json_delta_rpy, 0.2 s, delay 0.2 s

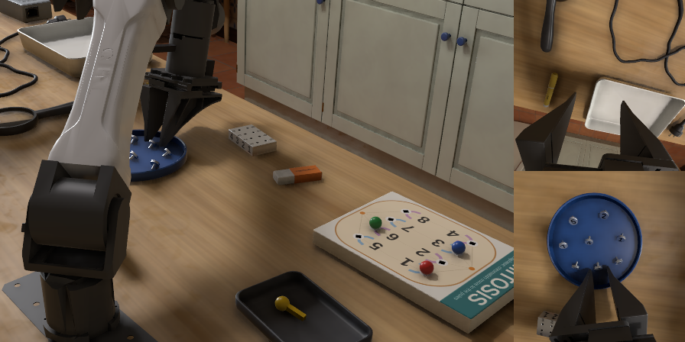R 337 -35 19, -25 -5 -97, -20 98 0, 25. L 399 297 127, 0 -2 -100, 1 100 -2, 75. Camera -174 -773 418, 62 64 -45, 73 -69 2

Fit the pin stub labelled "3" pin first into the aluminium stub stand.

{"right": {"grip": 0.13}}
